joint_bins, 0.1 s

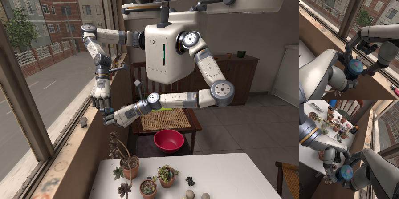R joints 103 33 -117 112 -117 39 -129, 432 -6 271, -1 0 -100, 72 69 -1, 38, tips 15 18 125, 24 71 126, 7 70 126, -10 40 66, -21 39 60. L joints 36 49 -75 116 -14 -28 141, 430 -3 234, 16 -87 -47, -98 -18 -1, 40, tips 15 -18 124, 24 -72 125, 7 -74 125, -10 -43 56, -22 -42 51. Torso joints 643. Camera 736 543 618, -65 -62 -45, -68 73 -3

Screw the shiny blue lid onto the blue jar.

128 128 128 128 128 128 128 53 129 139 124 127 123 126 128 123 126 128 127 127 128 128 128 128 128 128 128 128 128 128 68 128 128 128 128 128 128 128 128 128 128 128 128 128 128 128 128
